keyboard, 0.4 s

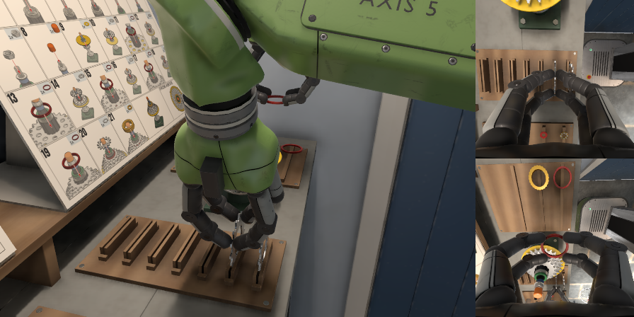R 66 170 603, 0 100 1, 97 0 -25, 23, tips 18 -20 130, 18 19 129, -18 19 129, -18 -19 130. L 2 241 357, 9 94 33, 97 0 -25, 0, tips 19 8 146, 18 -8 147, -18 -8 147, -18 9 146. Base. Camera 300, 1 41 91, 100 -2 0

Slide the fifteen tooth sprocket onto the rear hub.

R> a42 r34 s61 x2 L> x1 thumb 0 -14 -7 index 0 21 -12 middle 0 20 -12 ring 0 -21 -11
